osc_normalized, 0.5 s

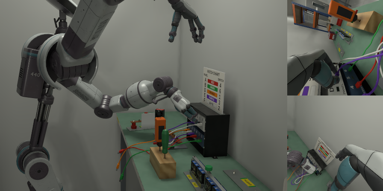R 499 -333 1457, 0 0 -100, 100 0 0, 119, tips 21 -14 152, 30 130 154, 6 130 155. L 644 -255 1049, 64 -25 -73, 30 95 -6, 0, tips 22 -43 153, 25 -72 154, 9 -56 78. Base. Camera -345 -1419 1470, 50 85 -19, 86 -50 2

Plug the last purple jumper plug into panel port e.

[0.000, 0.000, 0.000, 0.000, 0.000, 0.000, -1.00, 0.000, 0.000, 0.000, 0.000, 0.000, 0.000, 0.000, 0.000, 0.000, -0.014, 0.005, 0.000, 0.000, 0.000, 0.000, 0.99, 0.002, -0.066, -0.034, 0.012, 0.058, -0.031, 0.000, 0.000, 0.000, 0.000, 0.000, 0.000]
